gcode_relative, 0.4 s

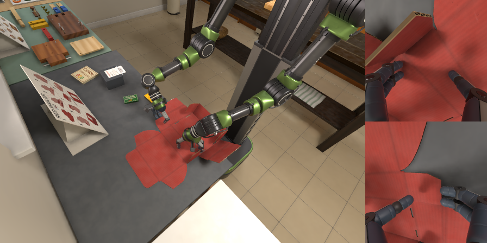R 573 -168 18, 1 26 -97, -4 -96 -26, 47, tips 0 -31 129, 12 33 132, -12 33 132. L 565 59 19, 0 1 -100, 70 -72 -1, 91, tips 0 54 145, 12 -54 146, -12 -53 146. Base. Camera 943 341 864, -44 -41 -80, -76 65 8

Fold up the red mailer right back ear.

T1 G91 G1 X0.1 Y9.0 Z24.5 A0.0 B0.0 C0.0 S43.5
T1 M100 (index) 0.0 -1.3 -0.5
T1 M100 (middle) 0.0 -0.9 -0.6
T2 G91 G1 X0.0 Y0.0 Z0.0 A0.0 B0.0 C0.0 S89.0
